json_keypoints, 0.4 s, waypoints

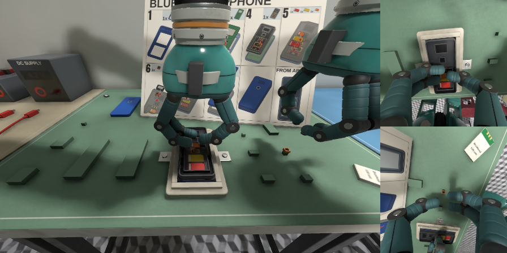R 421 -100 60, 0 0 -100, -87 -50 0, 12, tips 0 -15 129, 12 14 130, -12 14 131. L 364 67 34, -1 0 -100, 17 -99 -1, 5, tips 0 13 130, 12 -6 129, -12 -13 131. Base. Head 17 34. Camera 192 25 189, 79 24 -56, 29 -96 0
{"right": {"points": [421.2, -100.3, 179.6, 435.3, -91.7, 59.7, 407.1, -107.8, 59.6], "thumb": [0.0, -15.2, 129.2], "index": [11.5, 14.2, 130.2], "middle": [-11.5, 14.4, 130.7]}, "left": {"points": [365.1, 66.4, 153.6, 366.5, 54.5, 33.6, 362.3, 79.5, 33.7], "thumb": [0.0, 13.1, 129.9], "index": [11.5, -6.0, 129.2], "middle": [-11.5, -12.7, 130.9]}, "base": [0.0, 0.0, 0.000], "head": [0.291, 0.599]}

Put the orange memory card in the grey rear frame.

{"right": {"points": [421.3, -100.2, 179.4, 435.5, -91.6, 59.5, 407.1, -107.8, 59.4], "thumb": [0.0, -15.1, 129.3], "index": [11.5, 14.5, 130.3], "middle": [-11.5, 14.3, 130.8]}, "left": {"points": [365.2, 65.8, 145.3, 366.0, 56.5, 25.2, 362.5, 76.2, 25.3], "thumb": [0.0, 10.7, 127.8], "index": [11.5, -6.2, 128.8], "middle": [-11.5, -8.0, 128.2]}, "base": [0.0, -0.1, 0.000]}
